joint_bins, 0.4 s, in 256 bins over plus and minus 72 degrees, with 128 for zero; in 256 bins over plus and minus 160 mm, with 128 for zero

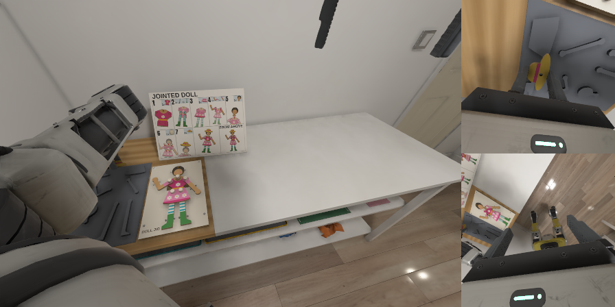R joints 150 -1 -125 62 -24 98 -132, 404 4 1285, 0 0 -100, 0 -100 0, 110. L joints 85 35 114 57 82 70 -138, 303 679 849, 1 1 -100, -74 -68 -1, 37. Torso joints 428. Base. Head 29 41. Camera 114 41 1310, 66 37 -65, 49 -87 0

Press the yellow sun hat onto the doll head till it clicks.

128 128 128 128 128 128 128 255 135 96 129 154 130 122 135 67 128 128 128 128 128 128
